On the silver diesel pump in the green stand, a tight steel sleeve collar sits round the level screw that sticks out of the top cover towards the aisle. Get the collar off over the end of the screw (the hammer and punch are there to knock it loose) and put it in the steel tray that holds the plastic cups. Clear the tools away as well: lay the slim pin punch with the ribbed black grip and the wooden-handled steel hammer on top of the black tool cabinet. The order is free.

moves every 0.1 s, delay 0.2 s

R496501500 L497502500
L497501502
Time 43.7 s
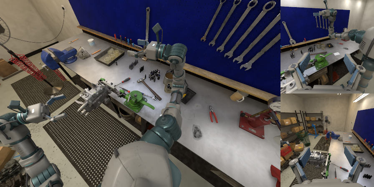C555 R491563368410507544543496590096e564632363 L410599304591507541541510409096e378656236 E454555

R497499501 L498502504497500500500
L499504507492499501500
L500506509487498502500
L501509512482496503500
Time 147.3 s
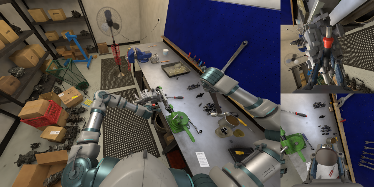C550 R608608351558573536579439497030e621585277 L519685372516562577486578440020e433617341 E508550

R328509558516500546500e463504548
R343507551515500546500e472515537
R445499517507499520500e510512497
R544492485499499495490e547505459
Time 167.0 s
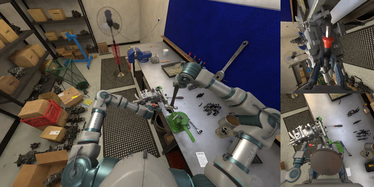C550 R561612364512585551599491492029e610587294 L519685373512562578487579440018e436617340 E508550

hold
hold
hold
hold
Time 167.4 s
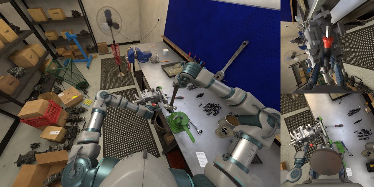C550 R561612364511585551599493492029e610587293 L520685372513562578488579439018e436617340 E508550

R499498501
R499498501500500500500
hold
hold
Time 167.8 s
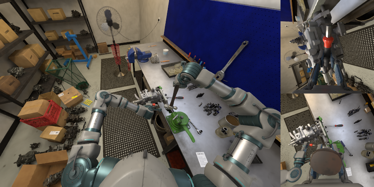C550 R561612364511585551599493492029e610587293 L519685372512562578488579439018e436617340 E508550

R543502490496500487500
R589504479491500472500
R616500469487500460500e545509441
R609494467487500460500e539509442
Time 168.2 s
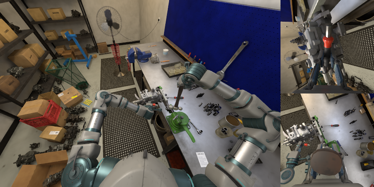C550 R575612361522585549598480492029e615588290 L521685372513562578488579439018e438617339 E509550

R567493478490501474500e528510457
R509497496496501494500e514507479
R427502524505501518500e492499513
R360507546511500534500e472496541
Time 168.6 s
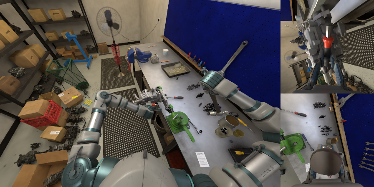C550 R610612351557573537579439498029e623589276 L518685373511562578488579440018e435617341 E508550

R326510556515500547500e464505549
R343508550515500547500e473516537
R445500517507499521500e511514496
R545492485498498494500e545504458
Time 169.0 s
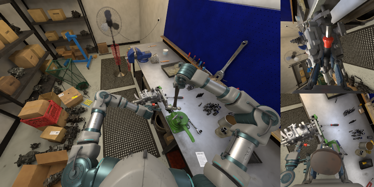C550 R554616367511586550599493491029e608587296 L519685373513562578488579439018e435617340 E508550

R559491480498499494500
R537497488498500495500
R544496488495499487500
R577493480492500474500 L495502503
